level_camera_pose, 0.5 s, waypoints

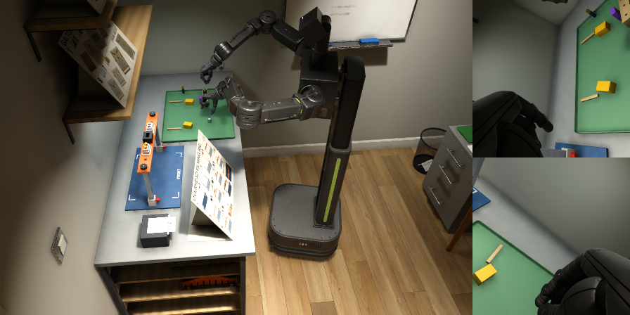R -172 1133 1768, 0 100 0, -100 0 7, 0, tips 13 37 104, 20 44 105, 4 43 105, -8 35 50, -18 33 46. L -161 1143 1531, -32 92 -24, 72 8 -69, 36, tips 13 -7 104, 13 -74 106, 5 -37 63, -8 -33 55, -18 -32 50. Base. Camera 1386, -1 69 72, 100 2 0
R457783692500600500400500507000t500500500i500500500m500500500r500500500l500500500 L460786633468592476572508431036t500500500i500500500m500500500r500500500l500500500 B500500500

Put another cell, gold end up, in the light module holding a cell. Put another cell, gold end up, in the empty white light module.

R457783692500600501400500507000t500502498i500499500m500498500 L478817625448579468557504418019t500490500i500512500
